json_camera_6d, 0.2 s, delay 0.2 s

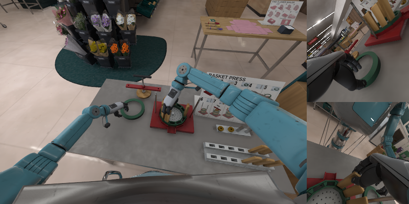R 84 49 614, -3 65 76, -68 55 -49, 7, tips 15 36 125, 24 57 126, 7 59 126. L -200 71 752, 15 45 88, -62 74 -27, 36, tips 15 -22 124, 24 -72 125, 7 -72 125. Base. Head -3 53. Camera 696, 0 -60 -80
{"right": {"position": [0.084, 0.049, 0.614], "rotation": [0.734, 0.534, -0.419, -0.678, 0.546, -0.493], "gripper": 0.007, "thumb": [0.015, 0.036, 0.125], "index": [0.024, 0.057, 0.126], "middle": [0.007, 0.059, 0.126]}, "left": {"position": [-0.200, 0.071, 0.752], "rotation": [0.772, 0.506, -0.385, -0.618, 0.739, -0.269], "gripper": 0.036, "thumb": [0.015, -0.022, 0.124], "index": [0.024, -0.072, 0.125], "middle": [0.007, -0.072, 0.125]}, "base": [0.000, 0.000, 0.000], "head": [-0.051, 0.923]}

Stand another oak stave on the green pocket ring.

{"right": {"position": [0.084, 0.055, 0.622], "rotation": [0.735, 0.534, -0.418, -0.677, 0.547, -0.492], "gripper": 0.000, "thumb": [0.018, 0.052, 0.119], "index": [0.022, 0.048, 0.123], "middle": [0.006, 0.052, 0.123]}, "left": {"position": [-0.201, 0.071, 0.752], "rotation": [0.772, 0.506, -0.385, -0.618, 0.739, -0.269], "gripper": 0.036, "thumb": [0.015, -0.021, 0.124], "index": [0.024, -0.072, 0.125], "middle": [0.006, -0.072, 0.125]}, "base": [0.000, 0.000, 0.000], "head": [-0.051, 0.923]}
